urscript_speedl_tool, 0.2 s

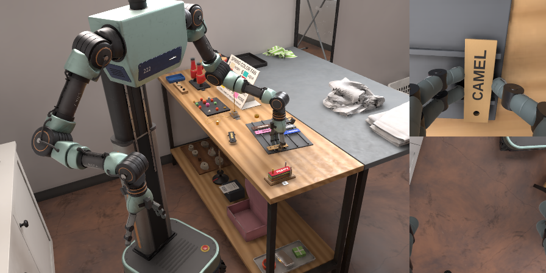R -249 830 845, 0 100 0, 61 0 80, 126, tips 0 -75 146, 12 74 147, -12 74 147. L 284 954 1464, 0 100 0, 26 0 -97, 28, tips 0 23 145, 12 -21 146, -12 -22 147. Base. Camera 976, -4 51 86, 100 7 0

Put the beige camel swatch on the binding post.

speedl(in_tool([0.000, 0.000, 0.000, 0.00, 0.00, 0.00]), a=5) # right
rq_move(0) # right
set_thumb([0.000, 0.000, 0.000]) # right
set_index([0.000, 0.000, 0.000]) # right
set_middle([0.000, 0.000, 0.000]) # right
speedl(in_tool([-0.004, 0.009, -0.037, 0.00, 0.00, 0.00]), a=5) # left
rq_move(233) # left
set_thumb([0.000, -0.050, -0.019]) # left
set_index([0.000, 0.030, -0.011]) # left
set_middle([0.000, 0.032, -0.012]) # left
set_base([0.000, 0.000, 0.00])
